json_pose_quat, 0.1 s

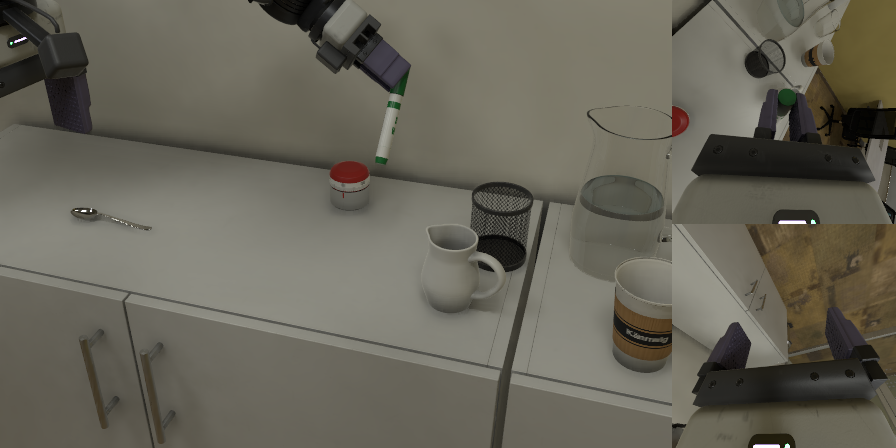R 601 -88 369, 0 0 -100, 0 -100 0, 94. L 661 430 254, 79 16 -59, 53 -66 53, 18. Camera 1129 -443 652, -46 71 -54, 85 53 -2
{"right": {"position": [0.601, -0.088, 0.369], "rotation": [0.000, -1.000, 0.001, -0.001], "gripper": 0.094}, "left": {"position": [0.661, 0.430, 0.254], "rotation": [0.118, 0.799, 0.395, 0.437], "gripper": 0.018}}

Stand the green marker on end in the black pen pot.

{"left": {"position": [0.684, 0.438, 0.253], "rotation": [0.101, 0.819, 0.318, 0.466], "gripper": 0.000}}
